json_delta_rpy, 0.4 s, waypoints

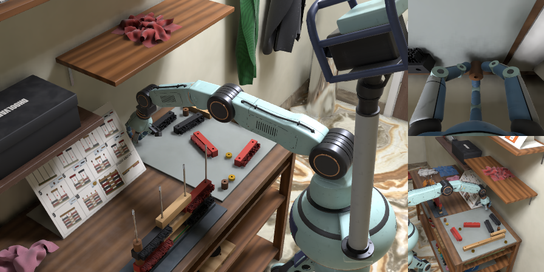R 692 -363 46, 34 -16 -93, 81 55 20, 22, tips 0 -19 146, 17 10 146, -16 9 146. Base. Camera 220 1182 1289, 10 -78 -61, -99 -12 -1

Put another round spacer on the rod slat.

{"arm": {"position": {"x": -39.5, "y": 40.5, "z": 51.6}, "rotation": {"roll": -0.1, "pitch": 0.3, "yaw": 2.4}, "grip": 0.05, "thumb": {"thumb_x": 0.0, "thumb_y": 3.1, "thumb_z": -1.3}, "index": {"index_x": -3.4, "index_y": -2.4, "index_z": -1.4}, "middle": {"middle_x": 3.1, "middle_y": -2.0, "middle_z": -1.5}}, "base": {"forward": -0.1, "left": 0.0, "turn_left": 0.0}}
